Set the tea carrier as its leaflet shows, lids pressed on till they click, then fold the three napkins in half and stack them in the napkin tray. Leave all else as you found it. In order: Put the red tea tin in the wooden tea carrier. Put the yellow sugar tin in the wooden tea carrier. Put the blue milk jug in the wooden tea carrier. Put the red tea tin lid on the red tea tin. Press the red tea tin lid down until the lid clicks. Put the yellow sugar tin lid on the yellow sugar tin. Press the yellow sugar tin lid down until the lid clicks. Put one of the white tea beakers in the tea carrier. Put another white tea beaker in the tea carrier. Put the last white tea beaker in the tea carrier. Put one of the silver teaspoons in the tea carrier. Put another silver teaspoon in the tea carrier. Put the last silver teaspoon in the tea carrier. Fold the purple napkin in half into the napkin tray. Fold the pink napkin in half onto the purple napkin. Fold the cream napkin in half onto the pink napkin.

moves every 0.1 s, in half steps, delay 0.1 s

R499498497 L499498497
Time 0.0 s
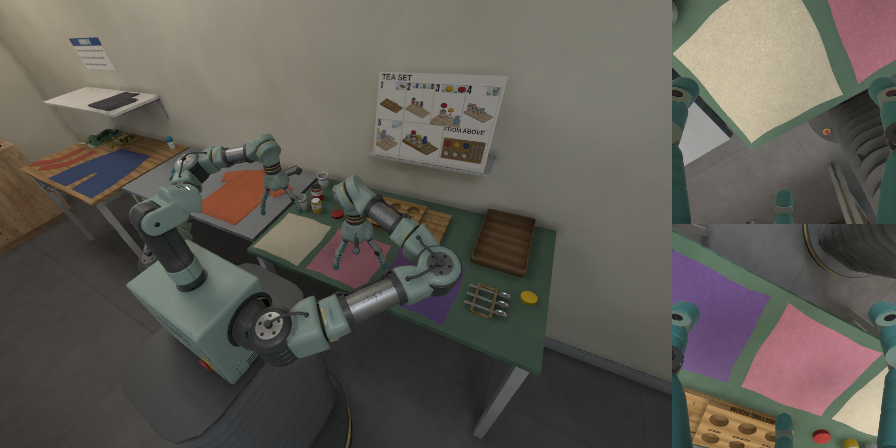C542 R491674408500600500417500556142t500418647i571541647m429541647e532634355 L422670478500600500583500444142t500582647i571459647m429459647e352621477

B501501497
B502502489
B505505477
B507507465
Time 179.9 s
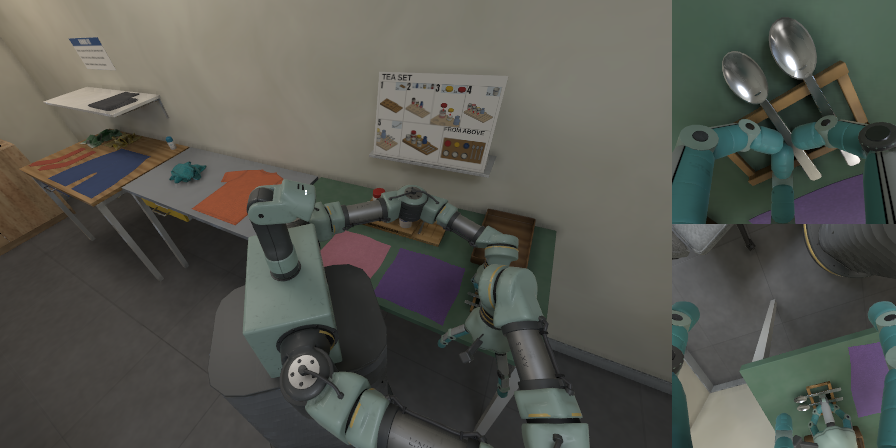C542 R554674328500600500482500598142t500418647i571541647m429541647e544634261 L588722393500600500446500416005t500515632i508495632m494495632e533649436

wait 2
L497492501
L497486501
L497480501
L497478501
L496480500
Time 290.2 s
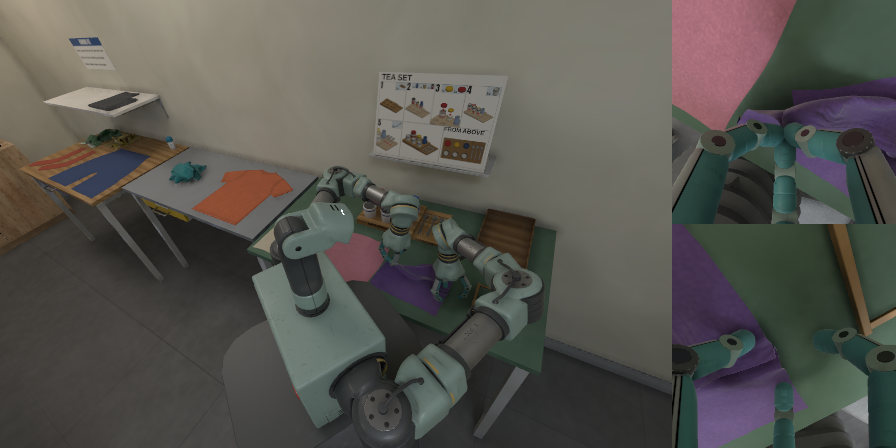C542 R561718398508598483500483401056t500465647i531518646m469518647e571642342 L517703425484599503586513550000t500508643i506496642m496499640e476646471

R492504482
R493500484498500499500
R496496488500500500500t500502500
R497492492503500499500
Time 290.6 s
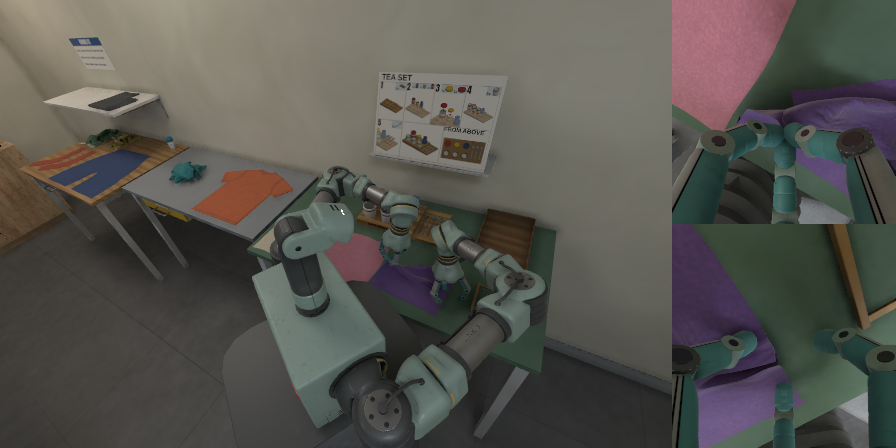C542 R560718397508598483500483401054t500466646i531518646m469518647e572642340 L517703425484599503586513550000t500508643i506496642m496499640e476646471

R500486496503500497500
R500480500506500496500t500498500 L499492497
R500478500506500496500t500497500 L499486497
R500478500506500496500 L499480497
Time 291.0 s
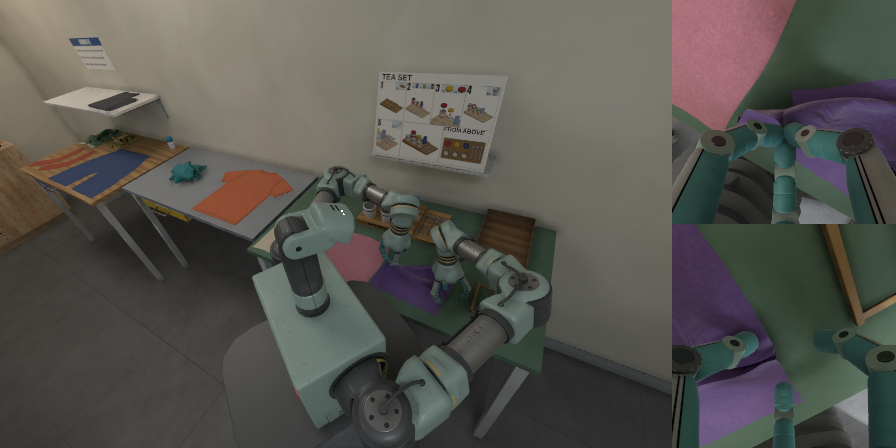C542 R560716396510599486500486401054t500466646i531518646m469518647e572641339 L517702425484599503586513550000t500508643i506496642m496499640e476646471

R500480500506500496500 L499478497
R502480501506500496500 L499478497
R502482501506500496500 L499478497
R502484501506500496500 L499480497
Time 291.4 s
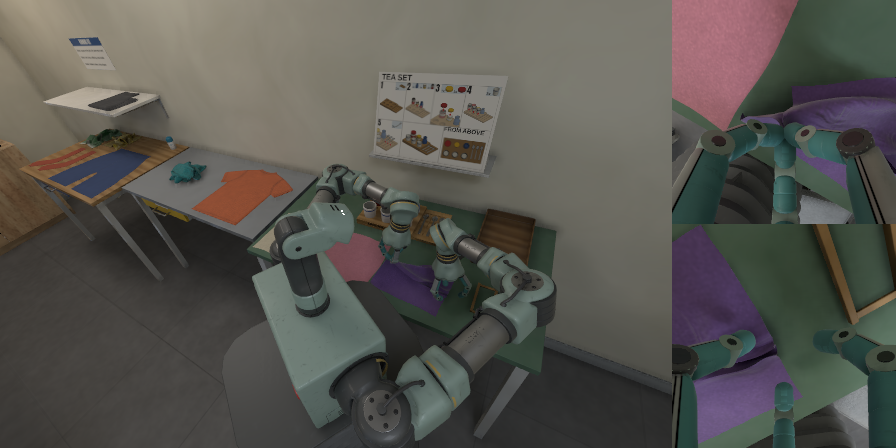C542 R561713397512599489500489401056t500464646i531518646m469518647e573639338 L517699425484599503586513550000t500508643i506496642m496499640e476644471

R502488501505500498500 L499482497
R500492500505500498500 L499486497
hold
hold
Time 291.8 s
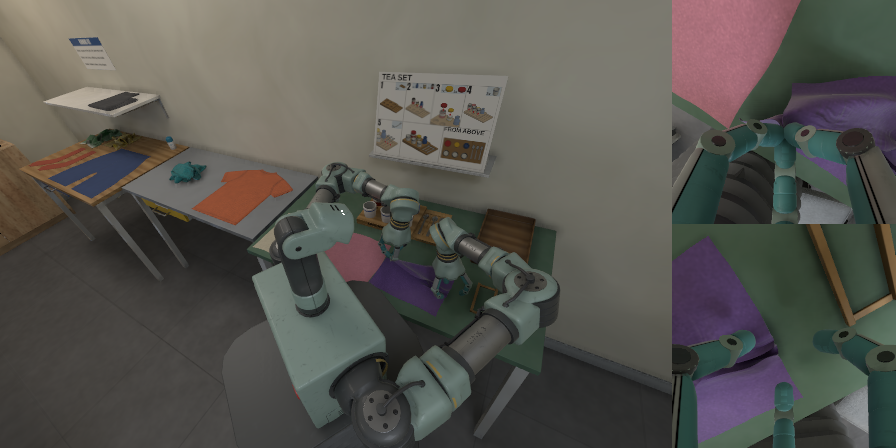C542 R561712398514599492500492400056t500464646i531518646m469518647e574637337 L517697425484599503586513550000t500508643i506496642m496499640e476642471

hold
hold
R496496499 L499492497499500497500
R496496500501500503500 L499488497500500496500
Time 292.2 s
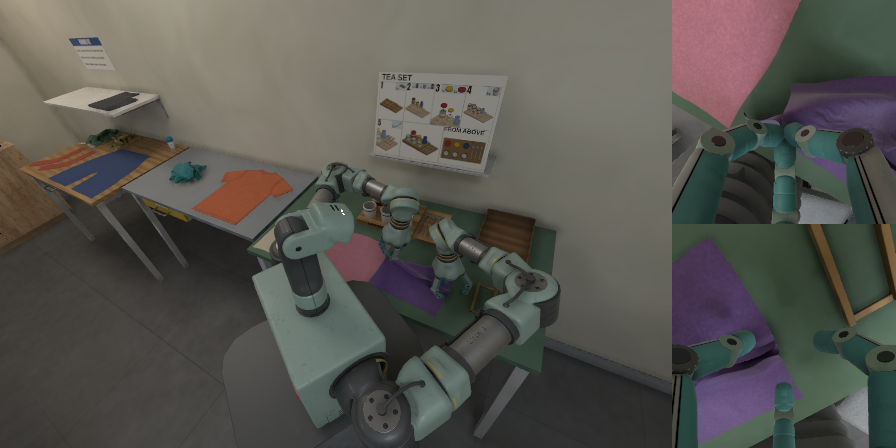C542 R561711398514599492500492400056t500464646i531518646m469518647e574637337 L517696425484599503586513550000t500508643i506496642m496499640e476642471

R493494502 L499482497498500493500
R493496502501500503500 L499482497499500491500
R494496500 L497482497499502491500
R494496500501500503500 L497482497499502491500
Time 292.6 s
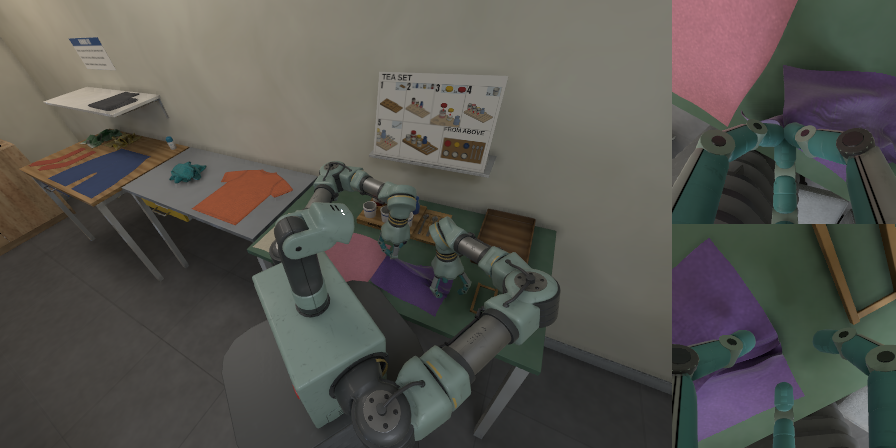C542 R560711398513599493500493400056t500464646i531518646m469518647e574637337 L518694425488599502586509550000t500508643i506496642m496499640e474641471

R493494502 L497482497498500493500
R493494502501502503500 L499482497498500493500
R495494502501502503500 L499482497498500493500
R495494502 L499482497499500491500
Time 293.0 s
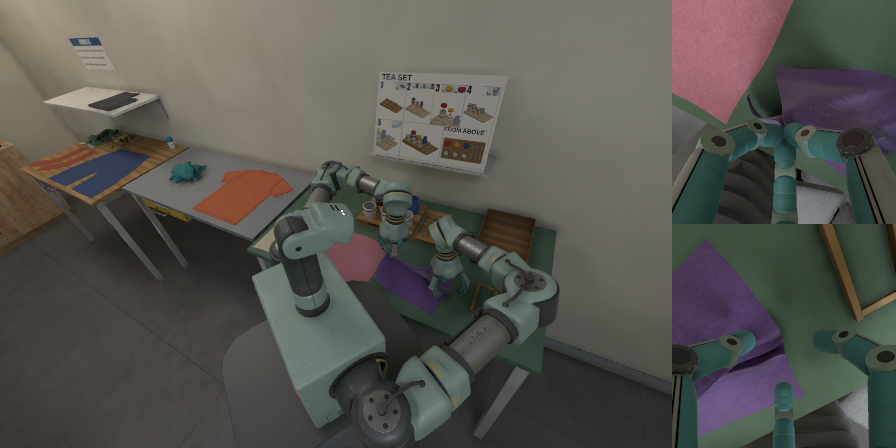C542 R559711399511599493499493400056t500464646i531518646m469518647e573638337 L517691425492600501587506549000t500508643i506496642m496499640e472640472

R493496502 L499482497499500491500
R493496502502500501500 L499482497499500491500
R493494502503500503500 L496484499498502493500
R495494502 L496484499498502493500
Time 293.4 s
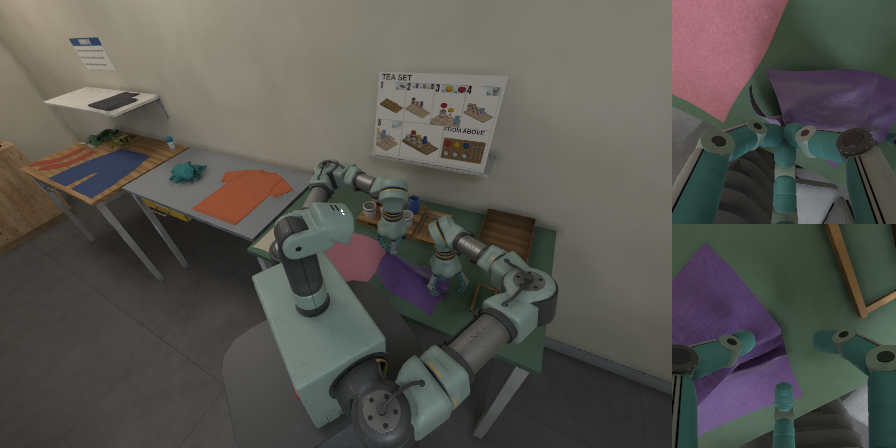C542 R558710400510599494499494400056t500464646i531518646m469518647e573638338 L518689425497600501587502549000t500508643i506496642m496499640e470640472

L499488497
hold
hold
hold
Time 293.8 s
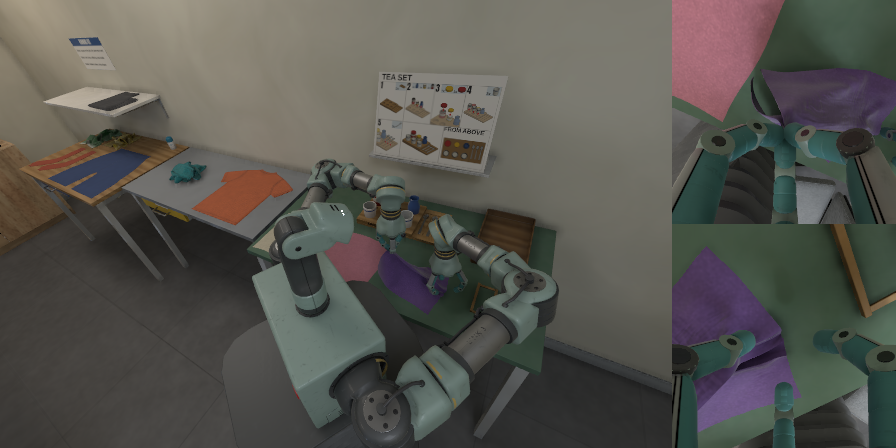C542 R558710400509599495499495400056t500464646i531518646m469518647e573638337 L517687425500600500587500549000t500508643i506496642m496499640e468639473

hold
hold
R493502502502502501500
R486508508503502503500
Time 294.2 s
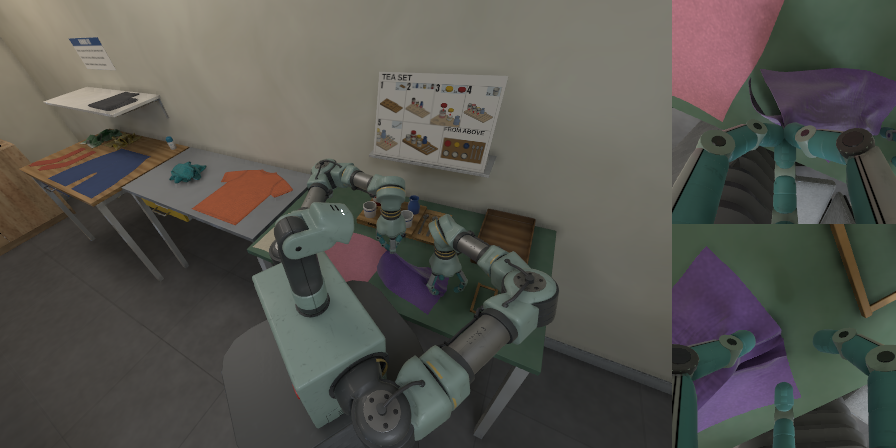C542 R558710400509599495499495400056t500464646i531518646m469518647e573638337 L517687425500600500587500549000t500508643i506496642m496499640e468639473

R482514512
R482518514
R485522511
R488522508
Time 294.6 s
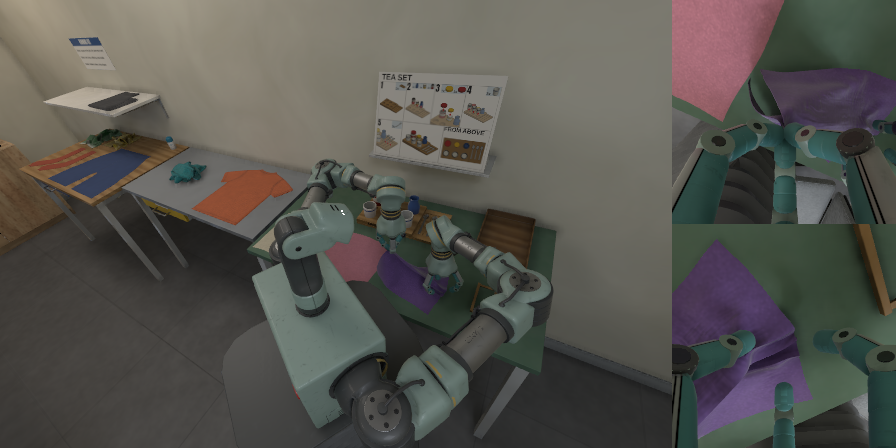C542 R555713403507600495498496400056t500464646i531518646m469518647e572640339 L517687425500600500587500549000t500508643i506496642m496499640e468639473

R494522504
R497518501
R499516497
R499514497
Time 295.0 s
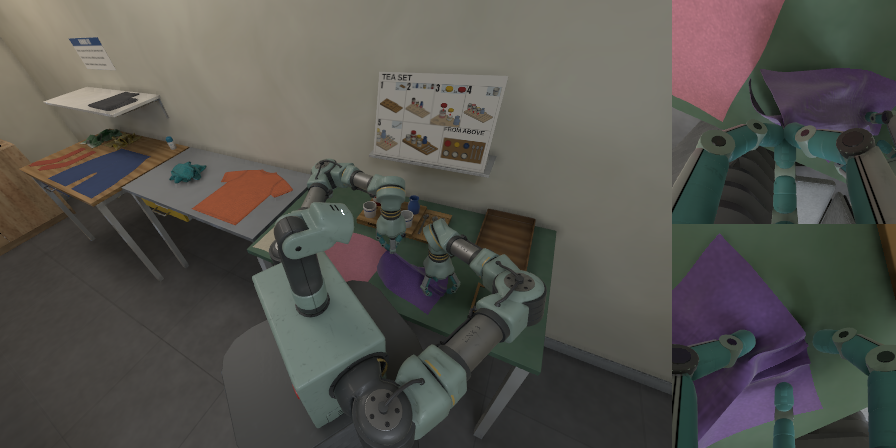C542 R554717404507600496498496400056t500464646i531518646m469518647e571643341 L517687425500600500587500549000t500508643i506496642m496499640e468639473

R499510497
R499508497m501500500
Rt500507498i490495497m510494497
R496500499t500518494i478487491m523487491
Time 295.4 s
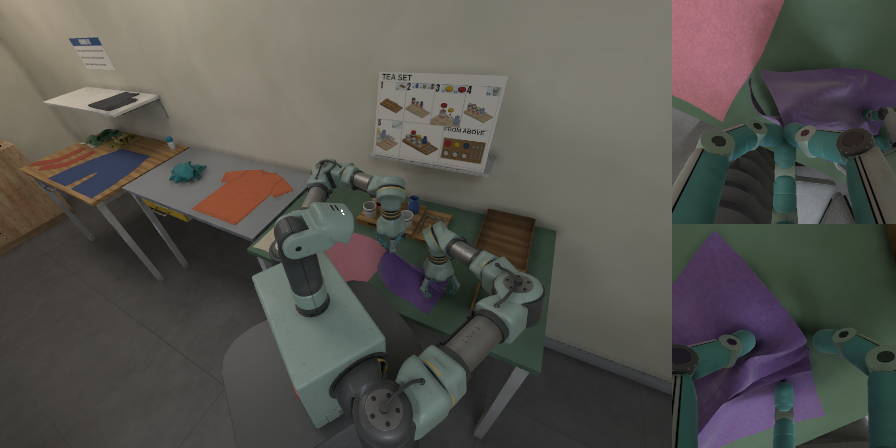C542 R554719404507600496498496400055t500465646i531518646m469518647e571645341 L517687425500600500587500549000t500508643i506496642m496499640e468639473

R496500499t500528489i466481482m534480481
R496498500t500528487i468481479m532481478
Rt500517493i482489490m518489489
R496498499t500508499i490495497m510497498
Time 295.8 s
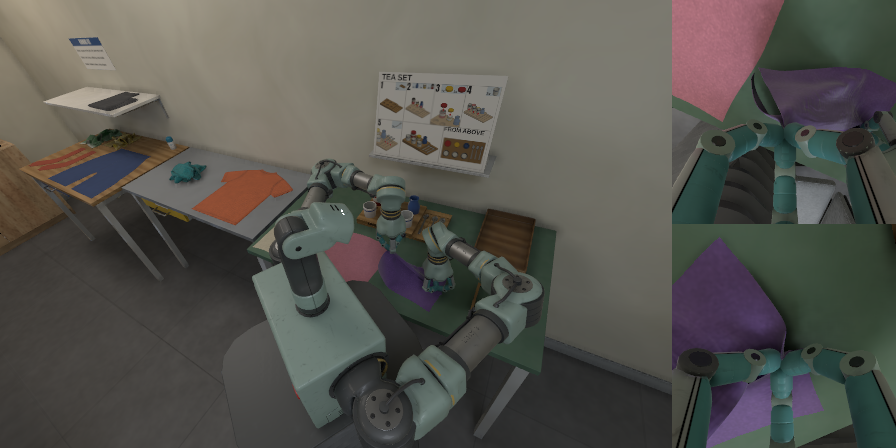C542 R553719404507600496498496400000t500490638i505502635m495500634e571645341 L518687425500600500587500549000t500508643i506496642m496499640e468639473

R496498499t500502501i496498501m504501502
R496498499t500493504i507504506m493507507
R496498500t500488505i514509508m485511509
Rt500493504i511507506m487510508
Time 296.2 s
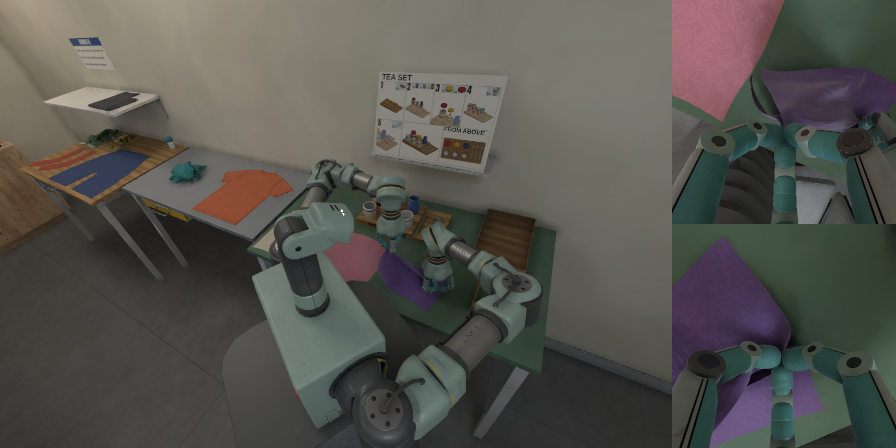C542 R553719404507600496498496400005t500486642i509504641m493503640e571645342 L517687425500600500587500549000t500508643i506496642m496499640e468639473

R496500499t500480505i501501502m496503503
R496498499t500474504i487493496m512493496
R494500500t500493503i499500501m501500501
Rt500510498i499500499m502499499
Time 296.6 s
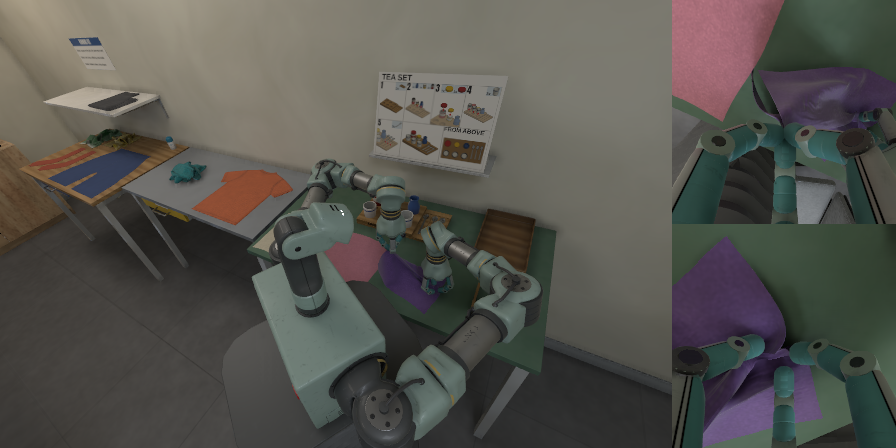C542 R552719404507600496498496400020t500469647i510506644m489506644e571645342 L517687425500600500587500549000t500508643i506496642m496499640e468639473

R495506502t500526492i489494493m511493492
R494506500t500532484i475485480m526485479
R494502500t500528482i471483474m529483474
R494500498t500522486i475485477m525485478
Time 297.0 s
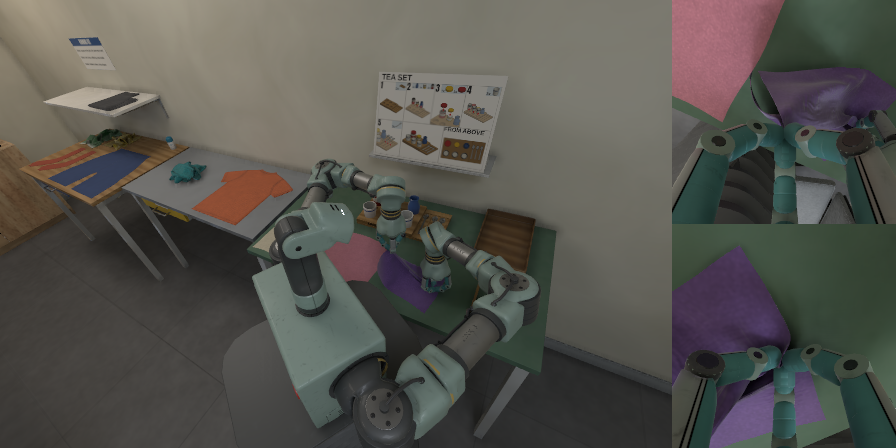C542 R552720405507600496498496400000t500489642i505504641m495503640e570646343 L518688425500600500587500549000t500508643i506496642m496499640e468639473

R494502498
R494504500
hold
Ri475484477
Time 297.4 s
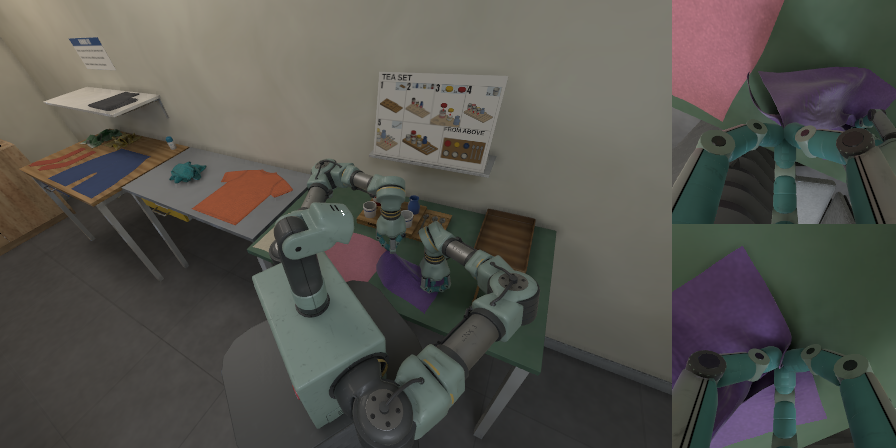C542 R552720405508600496498496400000t500490642i505504641m495504641e570646343 L517687425500600500587500549000t500508643i506496642m496499640e468639473

hold
hold
hold
hold
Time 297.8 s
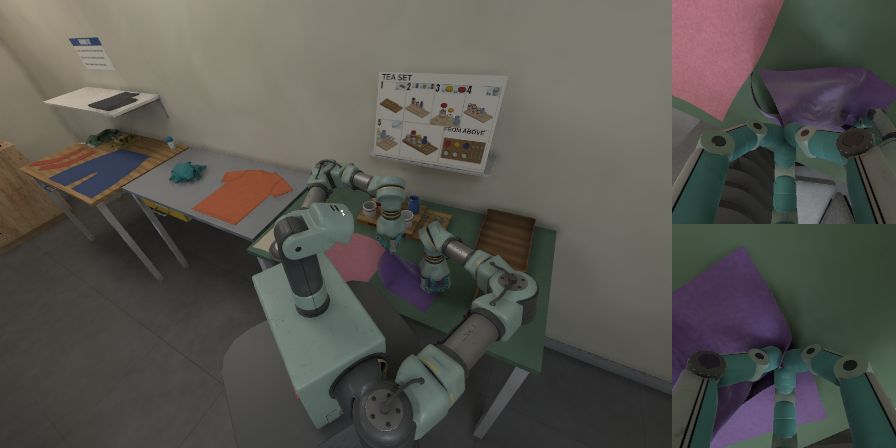C542 R552720405508600496498496400000t500490642i505504641m495504641e570646343 L518687425500600500587500549000t500508643i506496642m496499640e468639473

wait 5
R497498497501498503500
R500494496
R505488493502498505500
R507482492504500506500
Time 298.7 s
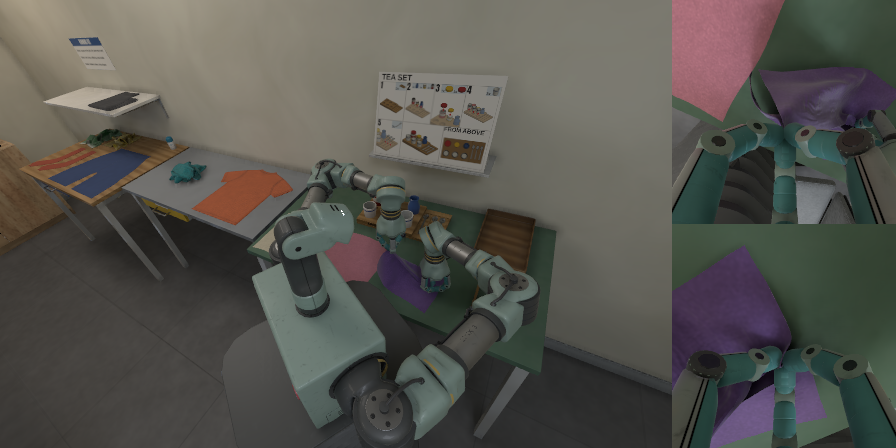C542 R551720405507600496499496400000t500490642i505504641m495504641e570646343 L517687425500600500587500549000t500508643i506496642m496499640e468639473

R510476491504500506500t500522486m525485477
R513472490505500509500
R515470489505500509500
R517466489m526484477
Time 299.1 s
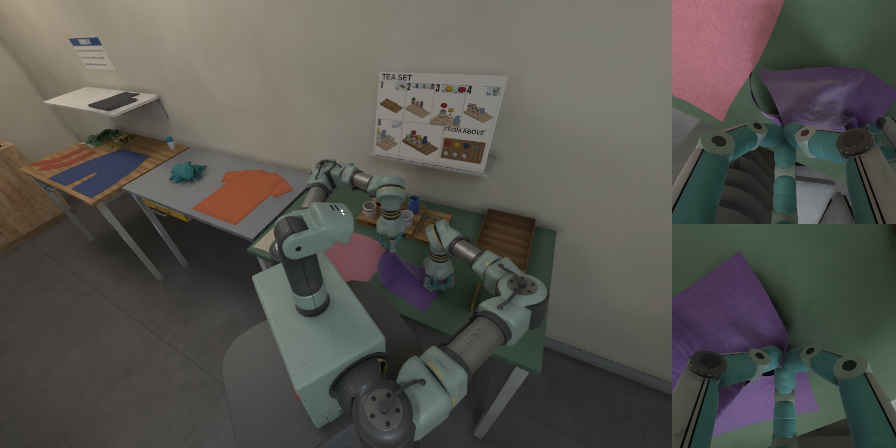C542 R553716404503600498499499400000t500490642i505504641m495504641e572644340 L517687425500600500587500549000t500508643i506496642m496499640e468639473

R515464489503500503500
R515464489i474484476
R513464488
R513464488t500523485
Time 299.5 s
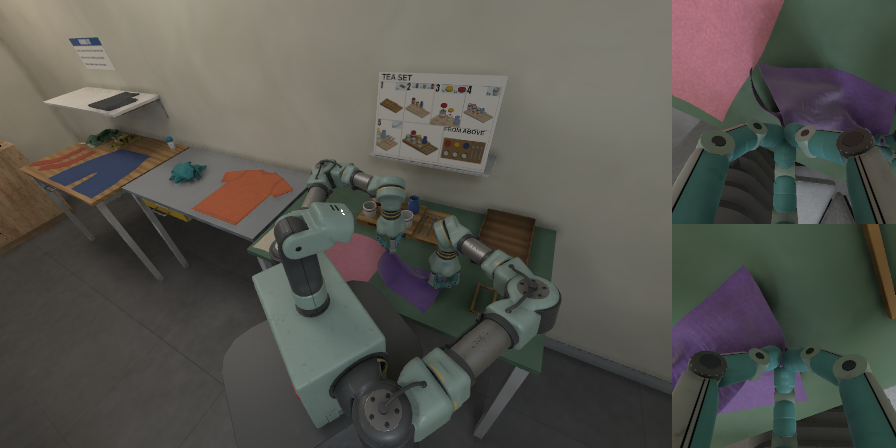C542 R556711403500600500499500400000t500490643i505504642m495504641e574642336 L517687425500600500587500549000t500508643i506496642m496499640e468639473

R513462490
R512462492m526484476
R510462491
R510460491
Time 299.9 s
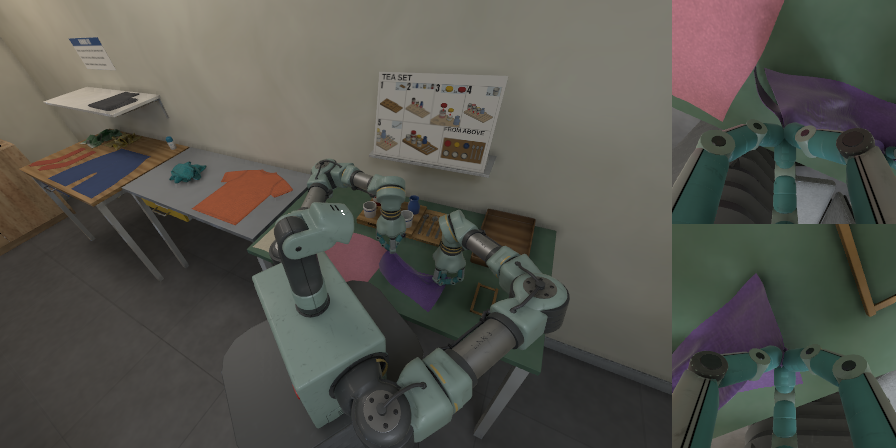C542 R558705402500600500499500400000t500490643i505504642m495504641e575637334 L517687425500600500587500549000t500508643i506496642m496499640e468639473

R508460490
R507460492
R505460493
R505462493
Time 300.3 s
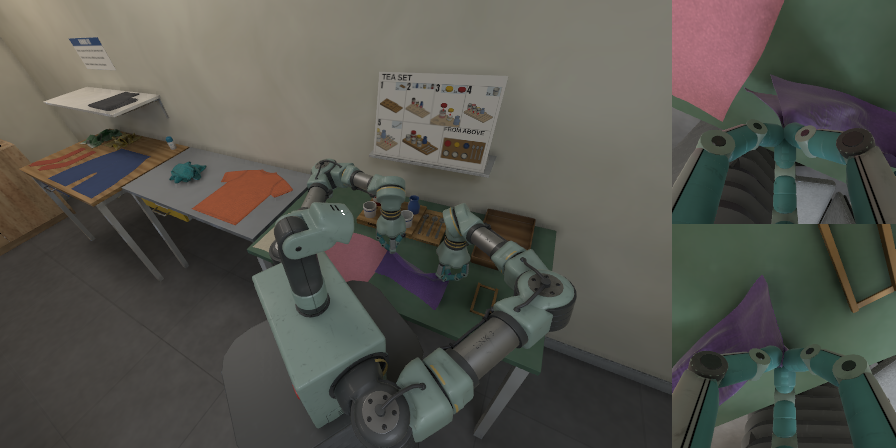C542 R560698401500600500499500400000t500490643i505504642m495504641e576633332 L517687425500600500587500549000t500508643i506496642m496499640e468639473

R504462495
R504464495
R501466496e497490501
R500468496
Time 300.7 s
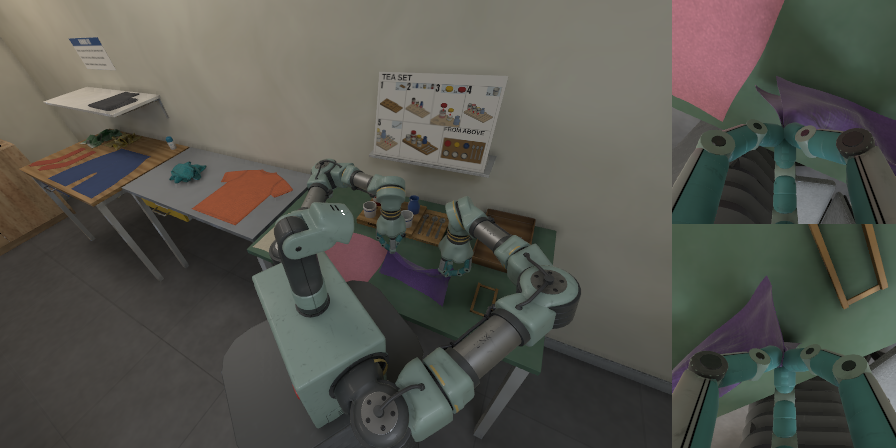C542 R561692400500600500499500400000t500490643i505504642m495504641e576629331 L517687425500600500587500549000t500508643i506496642m496499640e468639473

R500474496
R500478496
hold
R499492497
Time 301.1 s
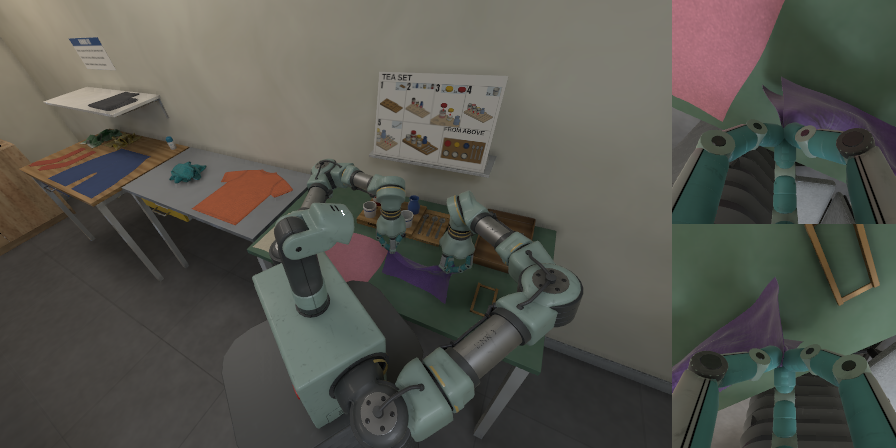C542 R561688400500600500499500400000t500490643i505504642m495504641e575627331 L517687425500600500587500549000t500508643i506496642m496499640e468639473

hold
hold
hold
hold
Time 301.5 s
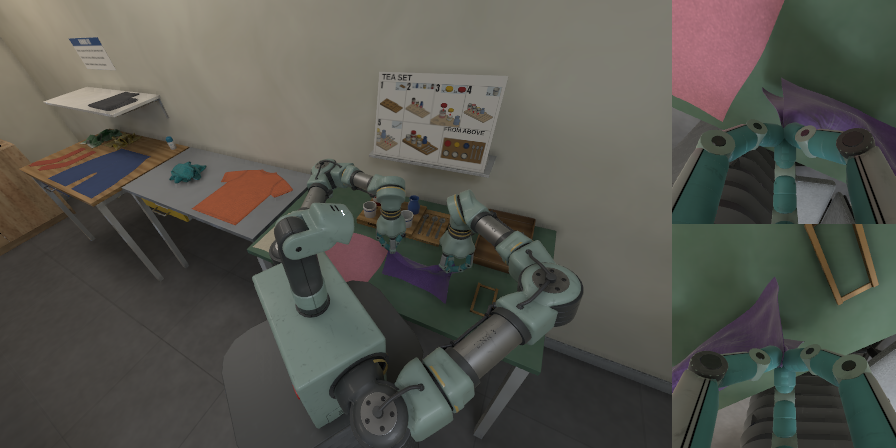C542 R561688400500600500499500400000t500490643i505504642m495504641e575626331 L517687425500600500587500549000t500508643i506496642m496499640e468639473

hold
R504488495 L500488496
R509480493 L500478496
R513472490 L502472494
R513470488 L502470494
R513470488 L504470495
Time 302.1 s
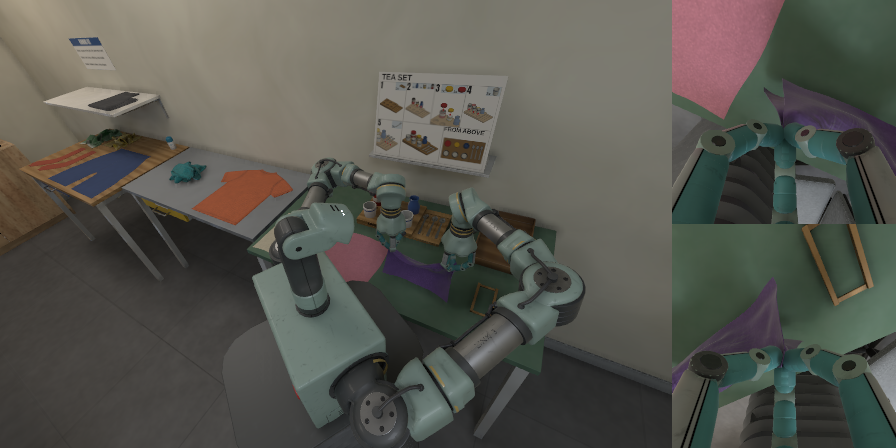C542 R562685399500600500499500400000t500490643i505504642m495504641e575625330 L518685425500600500587500549000t500508643i506496642m496499640e468638473

R513472488 L504470495
R513472488 L504472495
R513472488 L502472494
R513472488 L502472494
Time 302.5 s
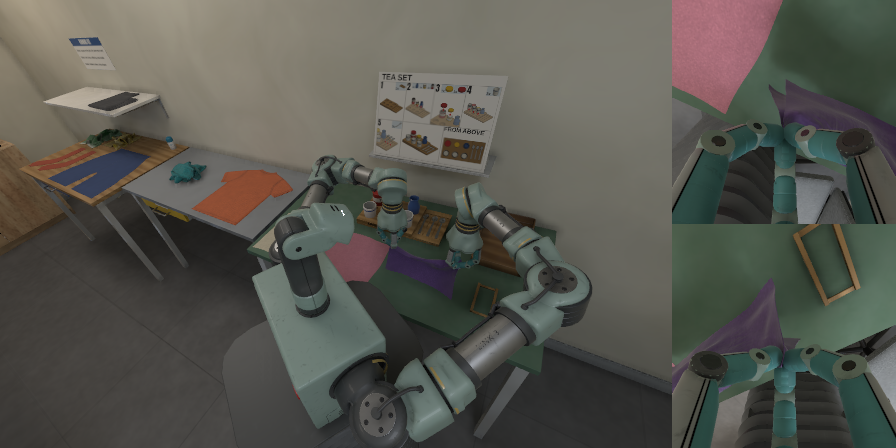C542 R565681398500600500499500400000t500490643i505504642m495504641e576621328 L518681425500600500587500549000t500508643i506496642m496499640e469635472

R511474489 L502472494
R507480492
hold
hold
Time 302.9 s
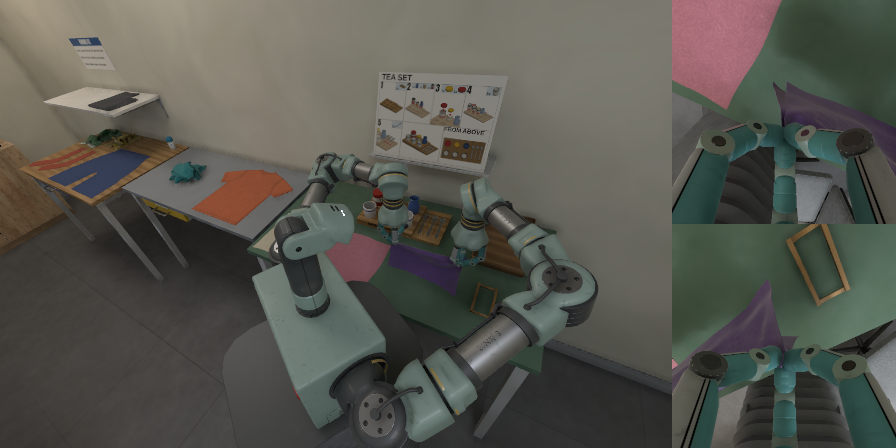C542 R567677396500600500499500400000t500490643i505504642m495504641e576619326 L519676424500600500587500549000t500508643i506496642m496499640e470632472

hold
hold
hold
hold
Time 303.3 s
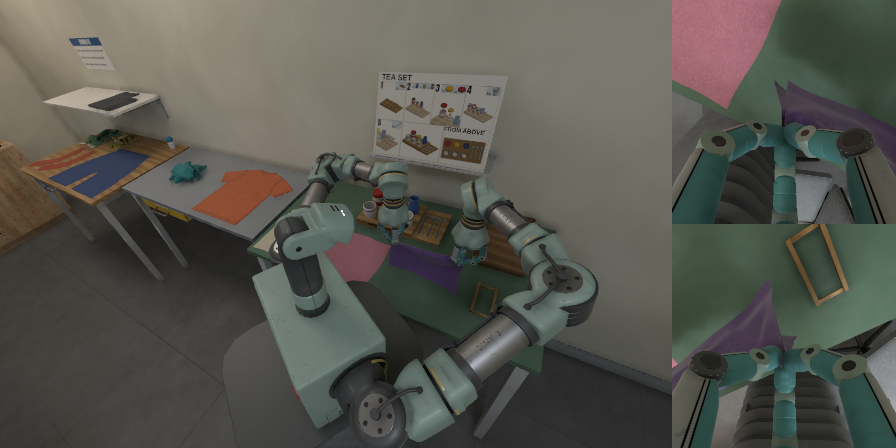C542 R567676396500600500499500400000t500490643i505504642m495504641e575618326 L519676424500600500587500549000t500508643i506496642m496499640e470632472

hold
hold
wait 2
B502500495
B509501481
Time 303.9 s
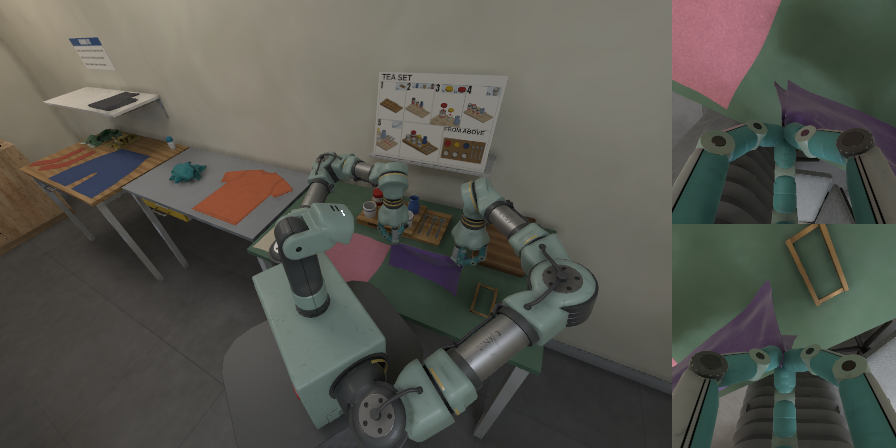C542 R567676396500600500499500400000t500490643i505504642m495504641e575618326 L519676424500600500587500549000t500508643i506496642m496499640e470632472

B517503463
B524504448
B527504442
B526503445
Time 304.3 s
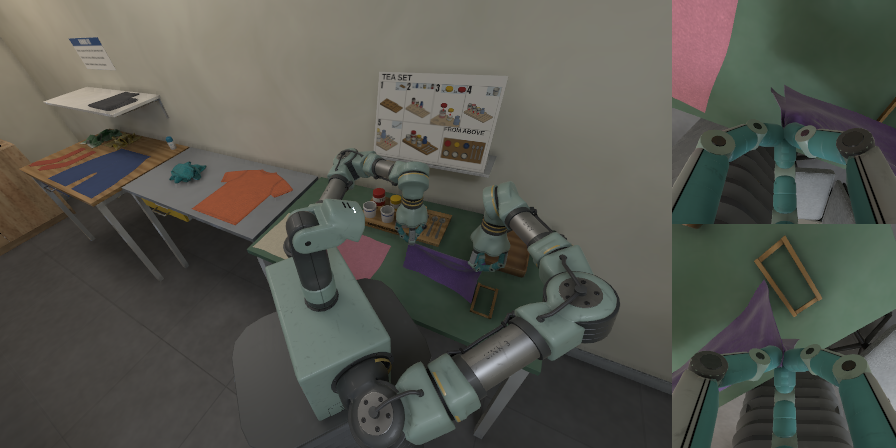C542 R580676388500600500487500401000t500490643i505504642m495504641e580619319 L536676421500600500592500538000t500508643i506496642m496499640e489632474

B520503455
B512502473
R496496499 L496496499 B498499504
B496499511
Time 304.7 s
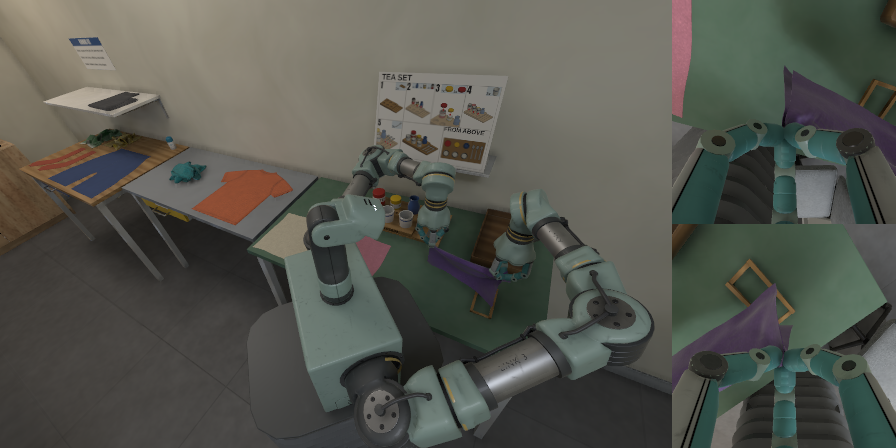C542 R588676381500600501479501402000t500490643i505504642m495504641e583618311 L547676417500600500595500530000t500508643i506496642m496499640e509632474

B493498517
hold
hold
hold
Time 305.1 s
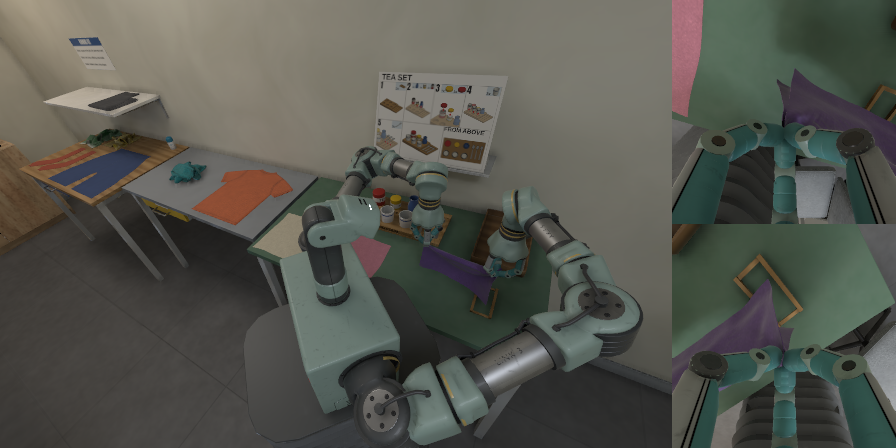C542 R586676384500600500482500402000t500490643i505504642m495504641e583619313 L543676419500600500594500533000t500508643i506496642m496499640e504633474

hold
hold
hold
hold
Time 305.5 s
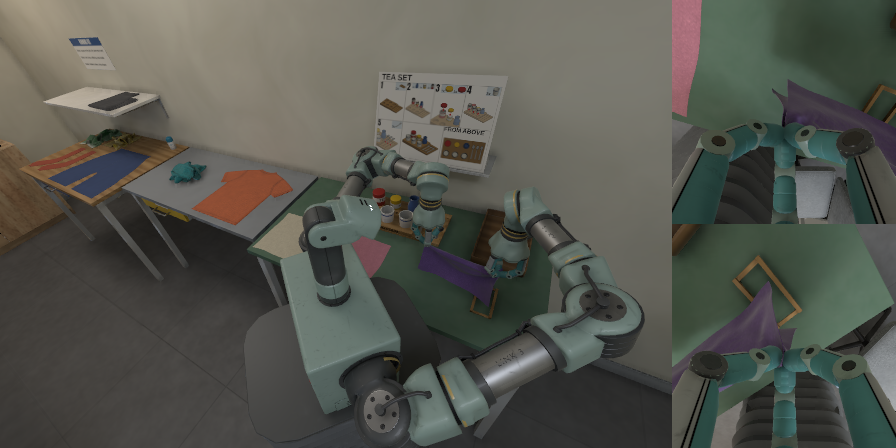C542 R587677384500600500482500402000t500490643i505504642m495504641e583619313 L544677419500600500594500533000t500508643i506496642m496499640e504632474

hold
hold
hold
hold
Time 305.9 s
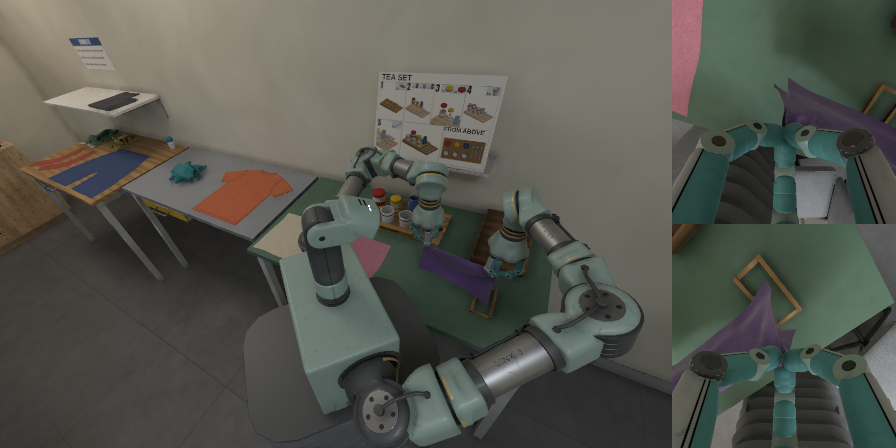C542 R586677384500600500482500402000t500490643i505504642m495504641e583619313 L544676419500600500594500533000t500508643i506496642m496499640e504632474

hold
hold
hold
hold
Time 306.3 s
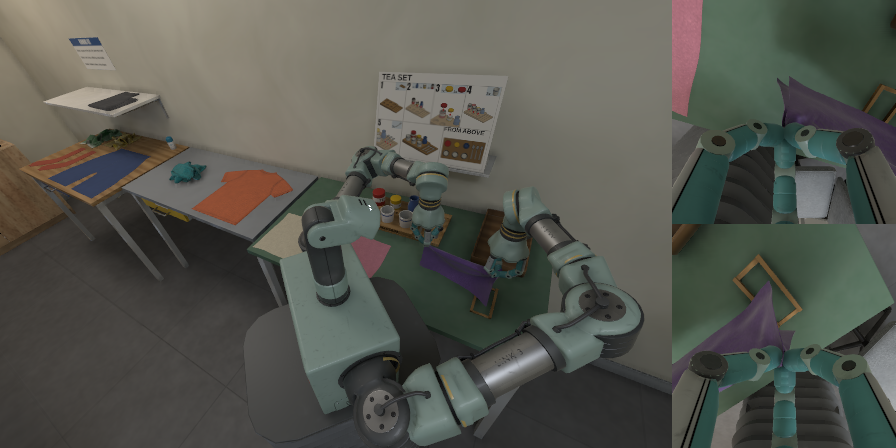C542 R586677384500600500482500402000t500490643i505504642m495504641e583619313 L544676419500600500594500533000t500508643i506496642m496499640e504632474

hold
hold
hold
hold
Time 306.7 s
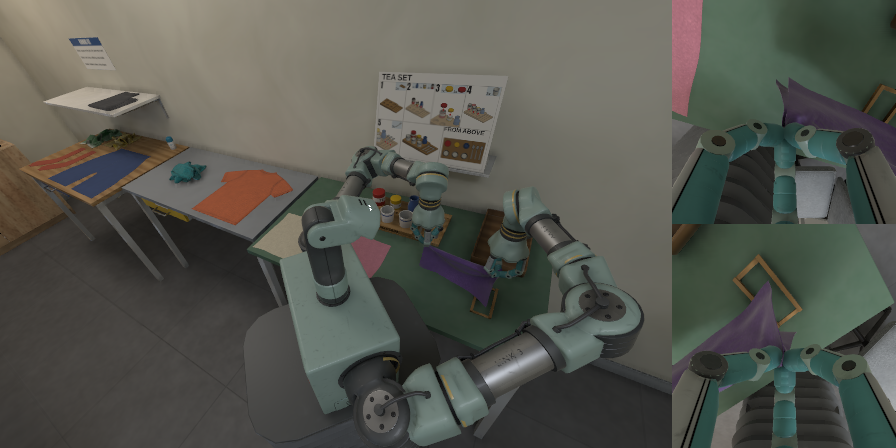C542 R586677384500600500482500402000t500490643i505504642m495504641e583619313 L544676419500600500594500533000t500508643i506496642m496499640e504632474

hold
hold
hold
hold
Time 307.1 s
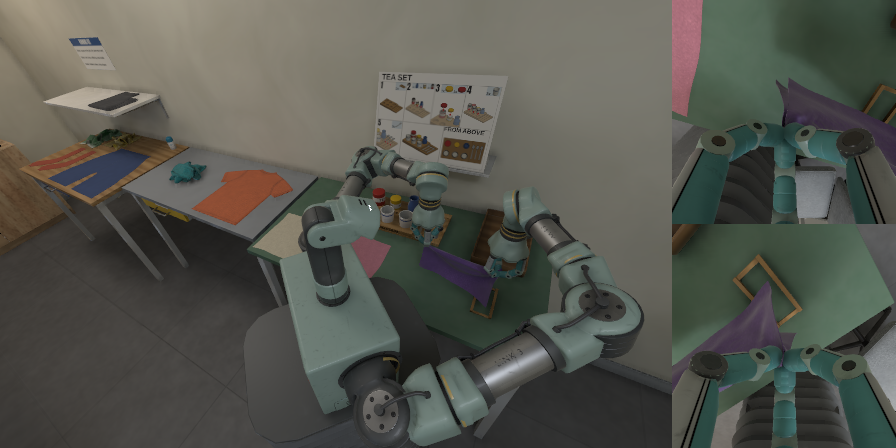C542 R586677384500600500482500402000t500490643i505504642m495504641e583619313 L544676419500600500594500533000t500508643i506496642m496499640e504632474

R501498498501504498500 L504498501501502498500
R503498499501508498500 L509498506501504496500
R505498498503514499500 L516496513502506494500
R507496498503520497500 L521496517503508493500
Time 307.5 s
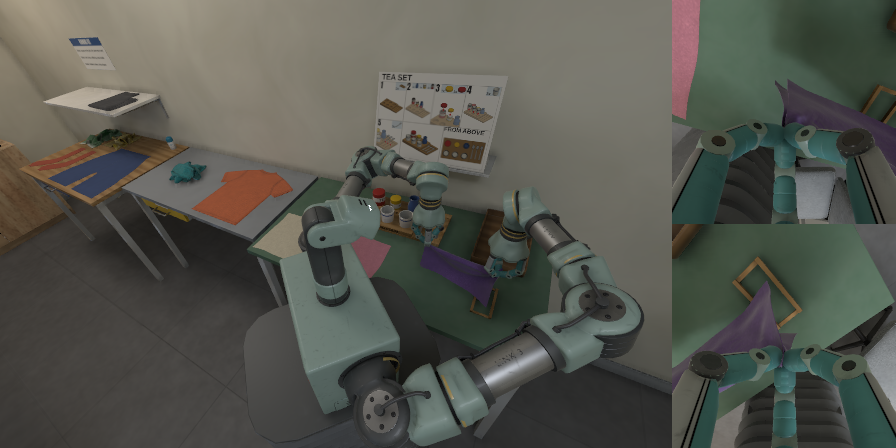C542 R587677384501600500479500402000t500490643i505504642m495504641e583619313 L545677420501600500595499532000t500508643i506496642m496499640e504632474

R509496499503524497500 L529496520505510493500
R509496499504528495500 L532496521506512491500
R508498501506530496500 L535496525506514490500
R510498502506530496500 L537496525505514487500
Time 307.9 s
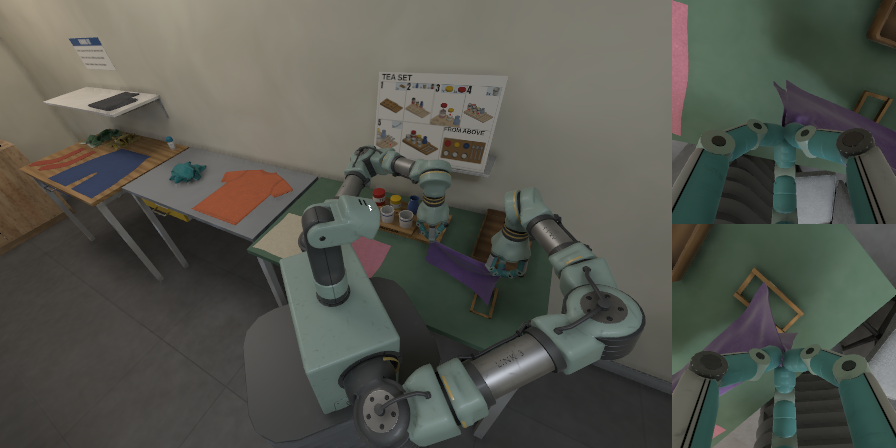C542 R589676384503600502466503406000t500490643i505504642m495504641e583619313 L550676424505600503596494526000t500508643i506496642m496499640e503632475

R510496502505532498500 L539496526504514489500
R512496503505532498500 L539498526506512490500
R512496503505532498500 L541498527506512490500
R512496503506532496500 L542498525507514488500
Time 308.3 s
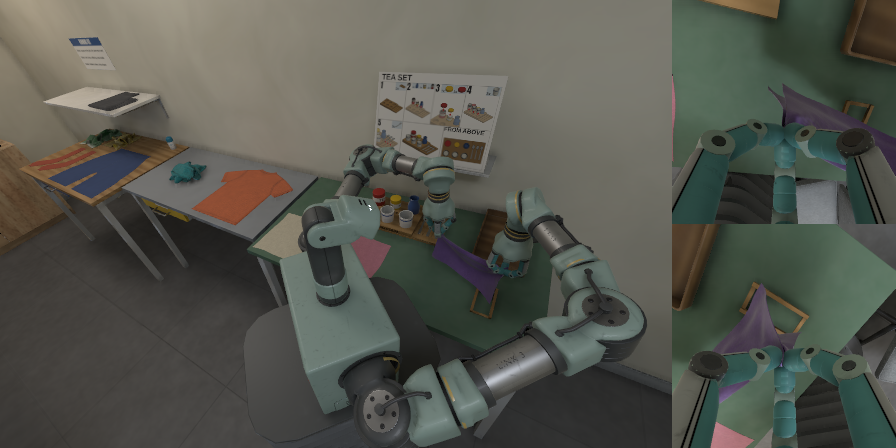C542 R591676385505600504449507414000t500490643i505504642m495504641e583620312 L557676429512599505598487518000t500508643i506496642m496499640e502631475

R511496504506532496500 L544496524507514488500
R511496504506532496500 L544496524507514488500
R512498507506532496500 L546496525507512488500
R512498507508532497500 L548496525507512488500
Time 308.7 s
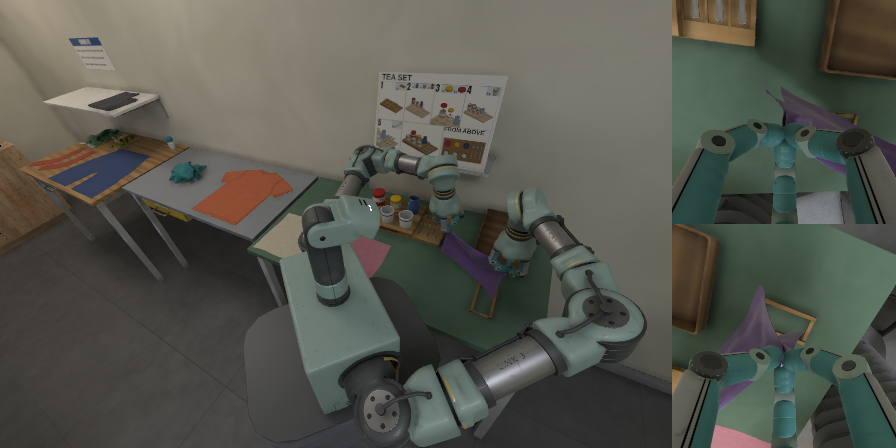C542 R593676386508599506433510426000t500490643i505504642m495503641e584621312 L565676434519598507598480509000t500508643i506496642m496499640e502631475

R514498508507532498500 L548498525507512488500
R514496508507532498500 L549498523507514488500
R516496508507532498500 L551498524509514488500i472516474
R513496510508532497500 L553496523509512488500
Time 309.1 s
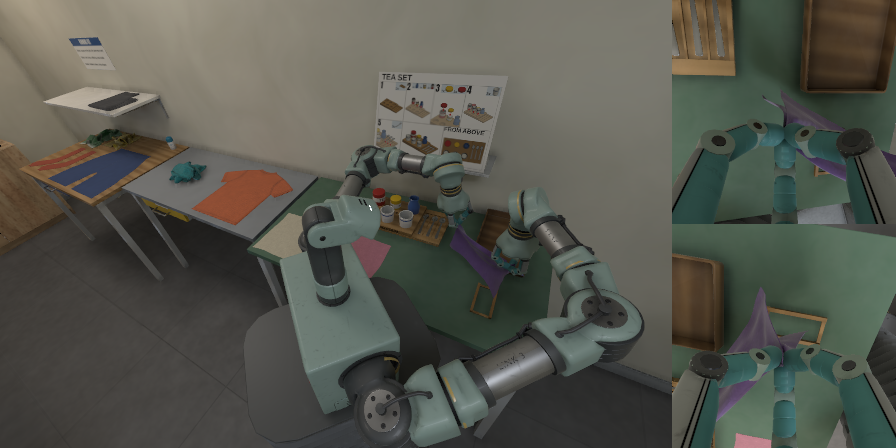C542 R596676388511599508421514441000t500490643i505504642m495503641e584622313 L574676438526596509596473501000t500508643i506496642m496499640e503632474

R515498512509532499500 L555496524510512487500
R516498513509530499500 L556496522508512486500
R518498514509530499500 L557498524510512487500
R518498514510532497500 L561498526510512487500
